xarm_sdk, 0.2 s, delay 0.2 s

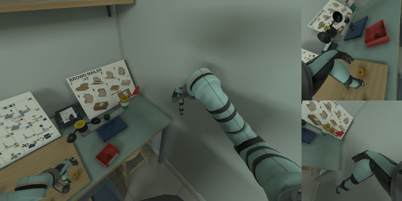R 452 -215 302, -1 0 -100, 100 -2 -1, 81, tips 13 -10 103, 18 89 104, 3 90 105. L 350 294 59, 0 0 -100, -100 8 0, 62, tips 13 -2 104, 21 -77 106, 6 -76 105. Base. Camera 100 -16 684, 71 -15 -68, -20 -98 1
right.set_servo_cartesian([452.3, -214.7, 302.2, -179.7, -0.2, 88.6])
right.set_gripper_position(850)
right.move_thumb(12.7, -10.4, 103.3)
right.move_index(17.8, 89.0, 104.3)
right.move_middle(3.4, 89.6, 105.3)
left.set_servo_cartesian([349.6, 294.4, 58.9, 179.7, 0.0, -94.4])
left.set_gripper_position(655)
left.move_thumb(12.8, -1.8, 104.3)
left.move_index(20.5, -76.5, 105.7)
left.move_middle(5.8, -76.4, 104.9)
base.move(0.0, 0.0, 0.0)

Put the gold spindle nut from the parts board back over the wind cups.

right.set_servo_cartesian([452.6, -214.8, 302.2, -179.7, -0.2, 88.6])
right.move_thumb(12.6, -10.3, 103.3)
left.set_servo_cartesian([349.6, 293.7, 53.9, 179.8, 0.0, -94.3])
left.set_gripper_position(654)
left.move_thumb(12.9, -1.5, 104.3)
left.move_index(20.5, -76.7, 105.7)
base.move(0.1, 0.1, 0.0)
